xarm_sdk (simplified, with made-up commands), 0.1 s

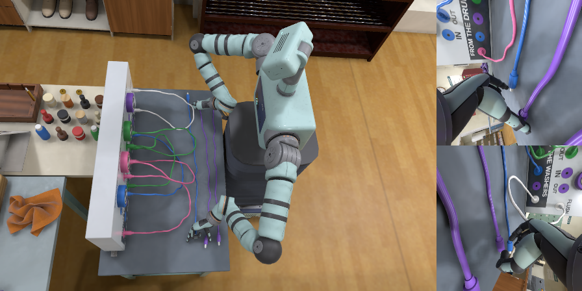R 297 -214 22, 12 -64 -76, 98 19 -1, 14, tips 15 20 90, 14 58 91, 6 37 63. L 312 445 13, 1 66 -75, -100 1 0, 55, tips 13 7 104, 12 -86 105, 5 -37 62. Base. Camera 413 653 1382, -13 -42 -90, -99 5 12
right.set_servo_cartesian([297.2, -213.8, 22.1, -179.5, 40.8, 101.1])
right.set_gripper_position(152)
right.move_thumb(14.5, 20.5, 90.1)
right.move_index(14.1, 58.5, 91.5)
right.move_middle(5.7, 36.6, 62.6)
left.set_servo_cartesian([312.4, 444.8, 12.8, -179.9, 41.2, -90.6])
left.set_gripper_position(580)
left.move_thumb(12.6, 6.5, 104.5)
left.move_index(12.3, -85.5, 104.9)
left.move_middle(5.4, -36.6, 62.0)
base.move(0.0, 0.0, 0.0)

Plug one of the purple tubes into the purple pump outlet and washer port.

right.set_servo_cartesian([297.1, -213.8, 22.1, -179.5, 40.9, 101.1])
right.set_gripper_position(157)
right.move_thumb(14.5, 20.4, 90.1)
right.move_index(14.2, 57.7, 91.6)
right.move_middle(5.7, 36.3, 61.9)
left.set_servo_cartesian([311.9, 445.0, 13.1, -179.8, 41.1, -90.6])
left.set_gripper_position(575)
left.move_thumb(12.6, 6.5, 104.7)
left.move_index(12.3, -84.5, 104.9)
left.move_middle(5.4, -36.7, 61.3)
base.move(-0.1, 0.0, 0.0)
